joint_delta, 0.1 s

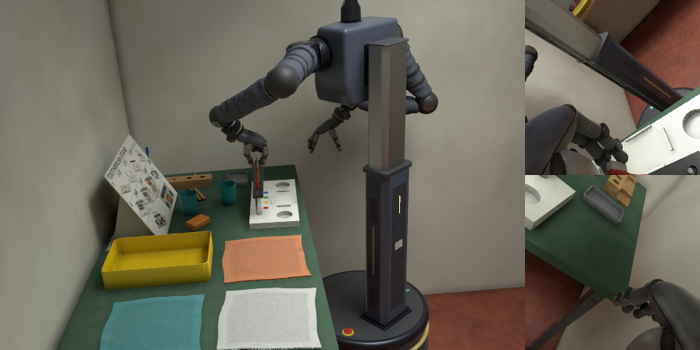R joints -21 29 -40 133 4 -61 4, 249 -60 79, 0 0 -100, 71 70 0, 96, tips 15 -12 123, 21 106 124, 4 106 125, -13 107 122, -28 104 102. L joints 87 128 -118 122 113 -82 -139, 120 420 198, 16 -14 -98, 52 86 -4, 6, tips 15 -34 124, 24 -58 126, 6 -51 125, -10 -42 60, -22 -40 54. Torso joints 830. Base. Camera -1300 1572 906, 71 -59 -38, -66 -75 -7

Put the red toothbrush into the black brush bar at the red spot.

L502492483493495513495494t502496499i499505498m500501499r500500499l501500500
